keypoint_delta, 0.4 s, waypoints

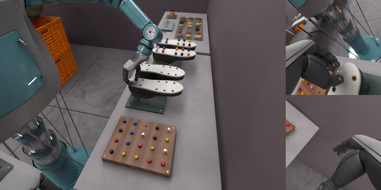R -199 346 96, 0 100 0, 94 0 -34, 96, tips 15 -12 123, 21 106 124, 4 106 125. L -53 460 597, 0 100 1, 79 -1 61, 19, tips 15 -30 124, 24 -64 125, 7 -64 125. Base. Camera 586, -1 68 73, 100 1 0

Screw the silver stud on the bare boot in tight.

R500500500 L500500501469500519528499479t500500500i500501500m500500500
